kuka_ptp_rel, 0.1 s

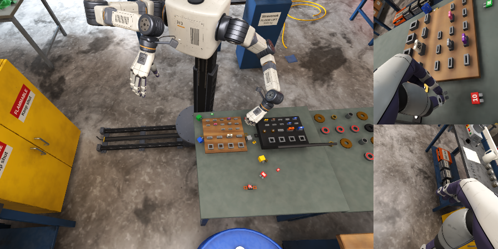R joints 113 18 -85 100 -103 94 -98, 521 19 1380, 0 0 -100, 100 0 0, 96, tips 15 -12 123, 21 106 124, 4 106 125, -13 107 122, -28 104 102. L joints -47 21 42 112 77 -67 -69, 210 445 924, 1 0 -100, -84 55 -1, 0, tips 13 -40 124, 16 -56 126, 7 -44 65, -9 -41 58, -21 -40 53. Torso joints 892. Base. Camera 943 439 2019, -43 -26 -86, -46 89 -4

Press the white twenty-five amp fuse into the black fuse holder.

L: PTP_REL {A1 -0.19, A2 0.03, A3 0.37, A4 0.92, A5 -0.22, A6 -0.12, A7 1.26}
L: SET_ring({ring_x -1.0, ring_y -0.7, ring_z -0.3})
